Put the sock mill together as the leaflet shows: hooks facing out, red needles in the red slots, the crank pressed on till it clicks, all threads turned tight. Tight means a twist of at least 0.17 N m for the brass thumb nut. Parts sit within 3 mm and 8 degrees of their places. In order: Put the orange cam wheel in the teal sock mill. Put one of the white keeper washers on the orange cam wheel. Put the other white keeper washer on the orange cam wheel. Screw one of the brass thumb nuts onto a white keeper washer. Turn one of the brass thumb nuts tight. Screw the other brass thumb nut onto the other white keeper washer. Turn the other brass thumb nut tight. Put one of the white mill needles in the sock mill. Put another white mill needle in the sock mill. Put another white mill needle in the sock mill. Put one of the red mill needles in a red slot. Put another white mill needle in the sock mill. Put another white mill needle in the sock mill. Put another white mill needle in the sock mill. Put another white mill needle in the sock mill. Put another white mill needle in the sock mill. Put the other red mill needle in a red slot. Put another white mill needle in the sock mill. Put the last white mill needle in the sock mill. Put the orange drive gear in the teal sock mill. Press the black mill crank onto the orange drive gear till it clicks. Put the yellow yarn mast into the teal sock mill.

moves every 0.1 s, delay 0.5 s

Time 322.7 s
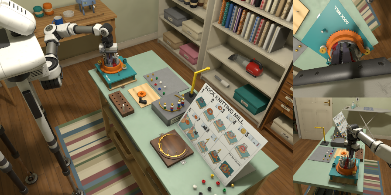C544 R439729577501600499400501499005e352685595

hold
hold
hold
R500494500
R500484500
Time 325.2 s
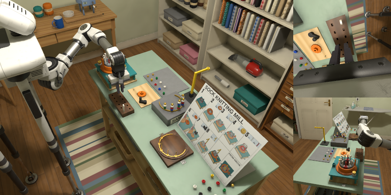C544 R462732504499600500412499453012e414677580

hold
hold
hold
R500504501
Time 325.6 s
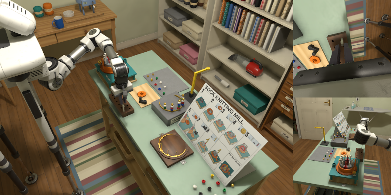C544 R465740493499600499414499449012e424680573

R500510500
R500515500
R500517500
R500513500
R500508500
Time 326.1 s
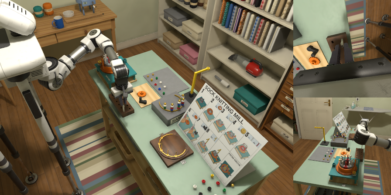C544 R465741493499600499414499449012e424681573

R500504500
hold
hold
hold
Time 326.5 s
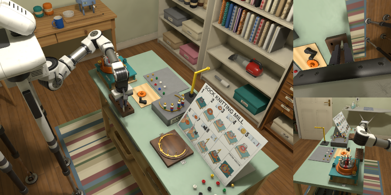C544 R465747493499600499414498449012e425683574

R500500500500500500488
hold
hold
hold
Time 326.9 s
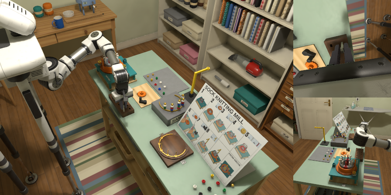C544 R465749493499600499414499449012e425684574

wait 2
R500493500
R500483500
R495474504
R486469511500502500500
R475470521500506500500
